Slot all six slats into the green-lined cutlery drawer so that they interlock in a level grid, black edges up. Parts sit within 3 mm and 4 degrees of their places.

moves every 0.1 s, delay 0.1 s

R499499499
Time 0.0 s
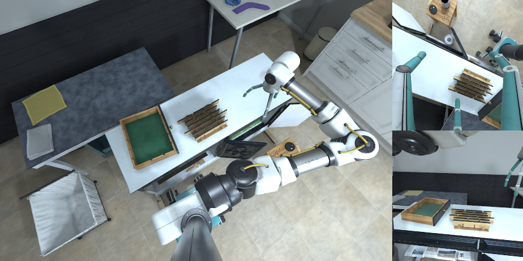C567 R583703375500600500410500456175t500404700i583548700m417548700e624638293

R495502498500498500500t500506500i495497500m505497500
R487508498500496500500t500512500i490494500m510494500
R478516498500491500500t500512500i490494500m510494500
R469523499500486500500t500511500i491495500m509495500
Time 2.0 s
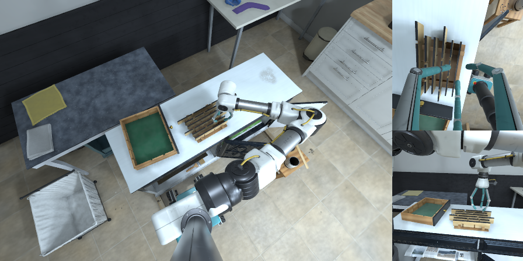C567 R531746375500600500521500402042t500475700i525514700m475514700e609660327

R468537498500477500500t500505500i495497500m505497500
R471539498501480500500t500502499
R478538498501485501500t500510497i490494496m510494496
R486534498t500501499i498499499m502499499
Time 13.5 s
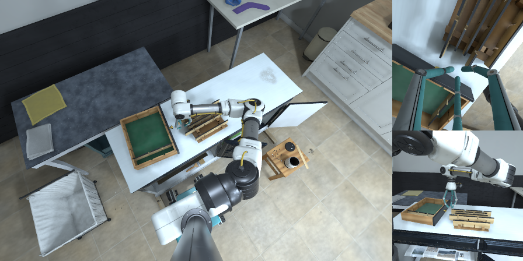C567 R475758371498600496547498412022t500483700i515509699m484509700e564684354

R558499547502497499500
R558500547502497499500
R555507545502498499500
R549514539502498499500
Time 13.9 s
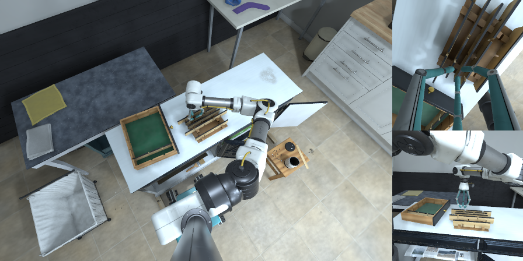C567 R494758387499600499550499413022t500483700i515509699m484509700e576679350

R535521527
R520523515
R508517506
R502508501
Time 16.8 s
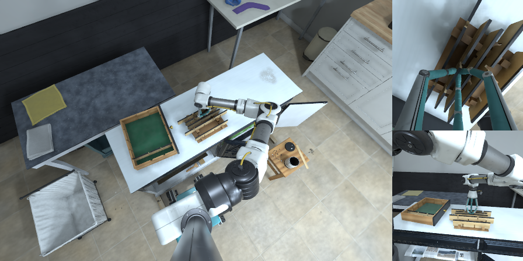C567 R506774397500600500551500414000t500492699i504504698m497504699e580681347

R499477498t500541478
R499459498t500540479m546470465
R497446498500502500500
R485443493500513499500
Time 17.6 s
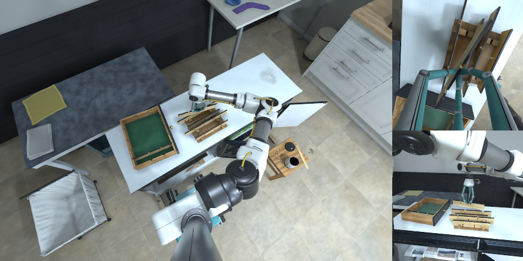C567 R496751393501600500524500403000t500493698i504505698m497505699e578676350

R454496483499544499500
R457498483499545499500
R460499484499545499500
R461499484499544499500
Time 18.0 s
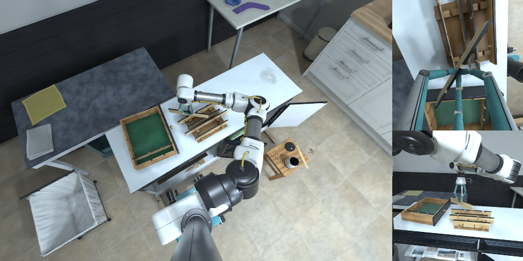C567 R481750388501600499474499403000t500493698i504505698m497505699e567680354

R462499485500544499500
R463499485500544499500
R464498486500544500500
R465498486499544500500
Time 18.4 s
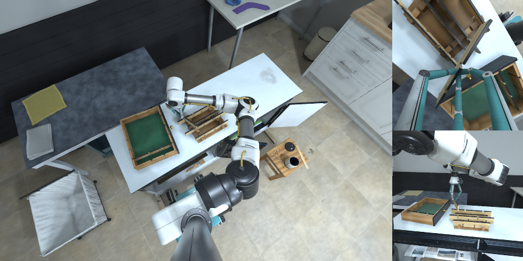C567 R469750384502600497430499428000t500493698i504505698m497505699e556684356

R465498486499545500500
R465499486499545500500e473510500
R464499485499544500500
R464499485499544501500
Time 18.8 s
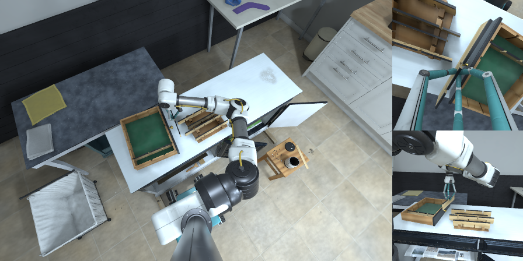C567 R457750379500600496404499472000t500493698i504505698m497505699e546688357

R464499485500544501500
R464499485500545501500
R462499485500545501500
R460499484499544501500
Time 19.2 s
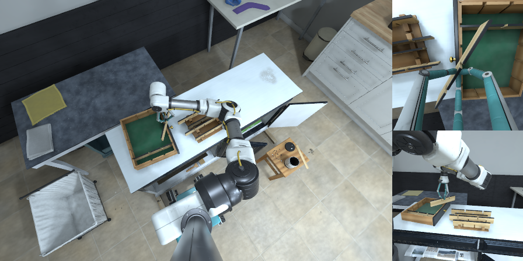C567 R445750375497600496402498522000t500493698i504505698m497505699e536692356

R458499483499544501500
R456499482500544501500
R453499480500544501500
R448501478500542501500
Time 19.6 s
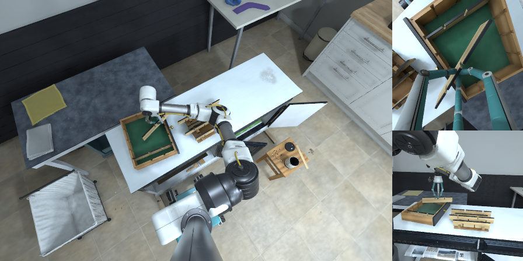C567 R431750370494600497426497567000t500493698i504505698m497505699e524697353

R446503478500539501500e452507484
R454508481500528501500
R467510486501516501500
R482509492501507501500
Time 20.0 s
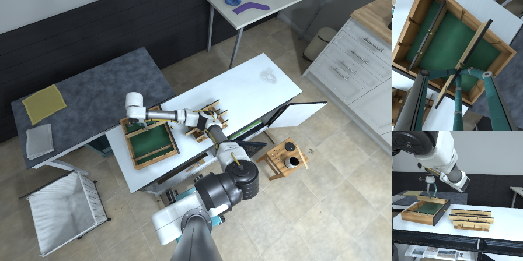C567 R415752365493600500458497591000t500493698i504505698m497505699e509700348

hold
hold
hold
hold
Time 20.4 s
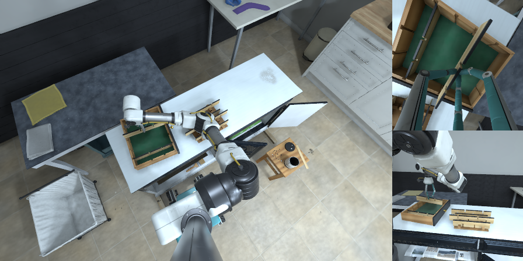C567 R412754364492600500461497592000t500493698i504505698m497505699e506701347

R500503498500500500500
R500509498
R500517498
R499522498
R501520499
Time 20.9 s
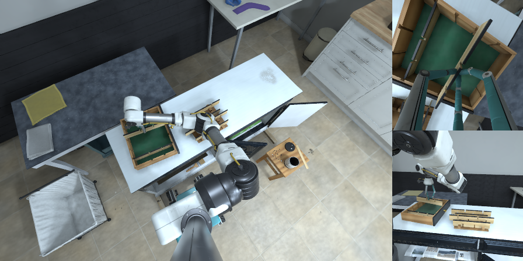C567 R412757364492600500461497592000t500493698i504505698m497505699e506702346

R502516499
R502513500
R501513499
R500510499
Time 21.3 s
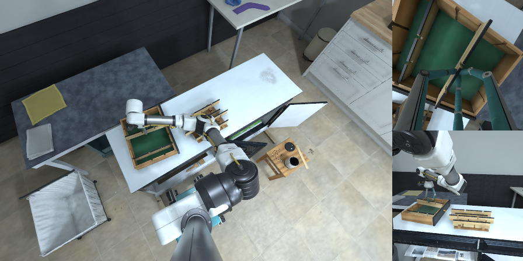C567 R412763363492600500461497592000t500493698i504505698m497505699e507704345

hold
hold
hold
hold
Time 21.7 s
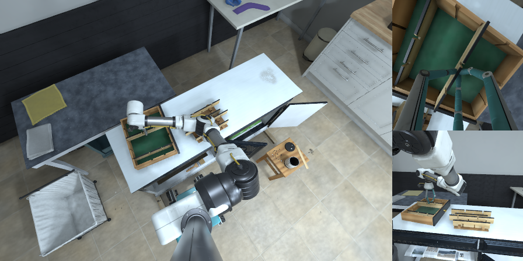C567 R412765364492600500461497592000t500493698i504505698m497505699e507705344

R501505498501500501500
R500510497502500502500
R500515497502500502500
R501518499m546470465
R501518499
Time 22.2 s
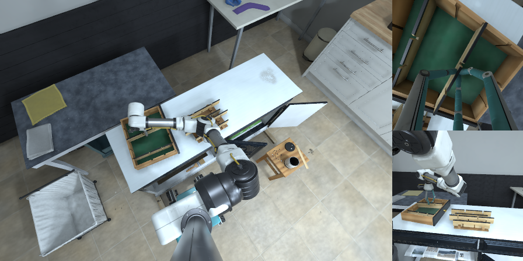C567 R412768363491600502461495592000t500493698i504505698m497505699e508707343

R500516498500500501500
R499511499
R500508499
hold
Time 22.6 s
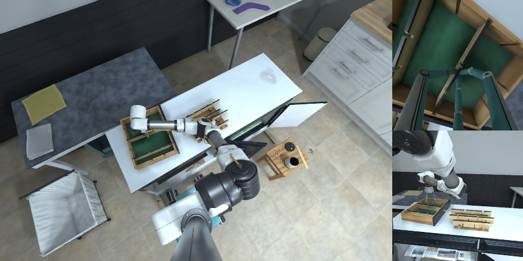C567 R412774363490599502461494592000t500493698i504505698m497505699e509709342

hold
hold
Rt500536482i458473471m542473470
R499500498t500519492i478484487m522484486
R499499498t500498500i502498499m497498498
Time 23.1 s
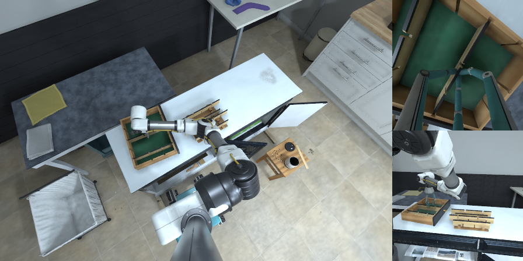C567 R412775363489599502461494592000t500493698i504505698m497505699e509710342

R499497498t500490502i511504502m488504501
R500490498t500490502i511504502
R501480499t500492502i510503502m490503502
R505466502t500498500i504501500m497501500e505487512
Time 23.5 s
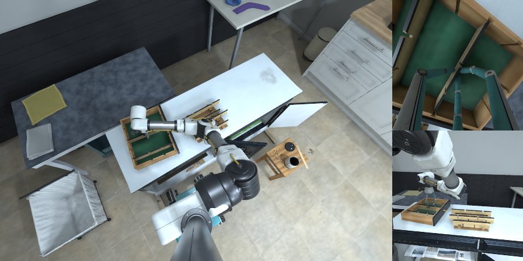C567 R412774363490599502461494592017t500484700i512508699m488508699e509709341

R513457506500499499500t500501500i501500500
R528460514
R545470520500498498500t500501500i499500500
R557482526500498498500
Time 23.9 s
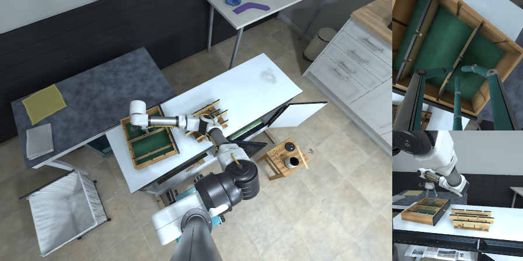C567 R416762365490599502461494592022t500482700i516509700m485509699e512705346

R562491529499497498500
R563496530499497497500
R563498531499497497500
R563499530500497497500e551489507
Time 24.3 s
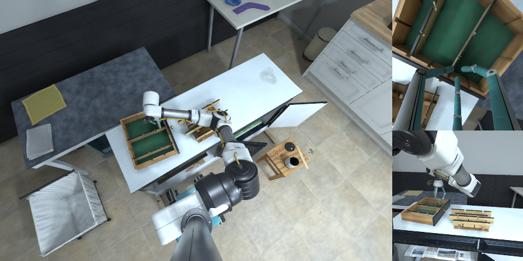C567 R435758374492600502458495591022t500483700i515509700m485509699e528704350

R564499530500496497500
R564498530500496497500
R563498530500497497500
R563498530499497497500
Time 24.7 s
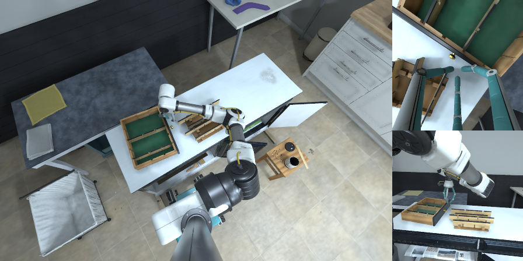C567 R457758384495600501454497589022t500483700i515509700m485509699e545700351

R563499530500497497500
R564499531500497497500
R563502530500497497500
R559508528
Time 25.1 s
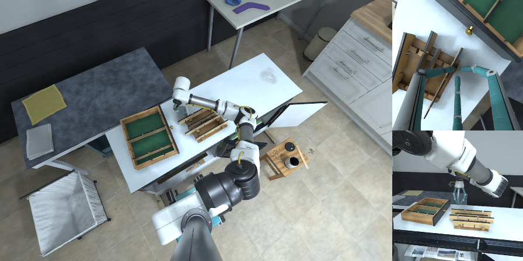C567 R478758395497600500451498587022t500483700i515509700m485509699e560696350

R551515524500498498500
R535521516
R520522508e509500496
R508516503
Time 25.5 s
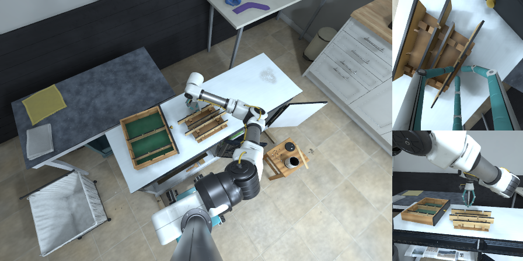C567 R495763403499600500449500586022t500483700i515509700m485509699e569694347

R502507500
hold
hold
hold
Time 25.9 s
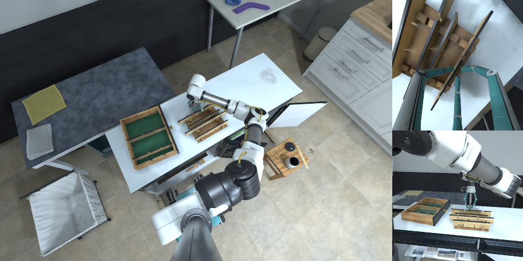C567 R498767404500600500449500586022t500483700i515509700m485509699e570694347

R499502499
R499506499
R499512499
R499515498
R500515498
